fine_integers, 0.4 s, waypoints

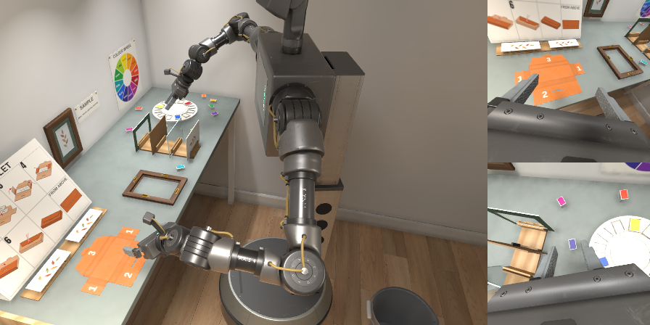R 506 -487 130, 59 7 -80, 11 -99 -1, 46. L 498 342 141, 61 -58 -54, -70 -72 -2, 110. Base. Camera 288 1065 961, -8 -79 -61, -100 8 3
50566,-48703,12996,-29403,-1581,-9758,4556,49759,34188,14079,23037,-9532,12703,11000,0,0,0

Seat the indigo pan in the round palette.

53503,-48385,5356,-29412,-1574,-9781,3969,49735,34192,14091,23029,-9532,12708,11000,3,0,1
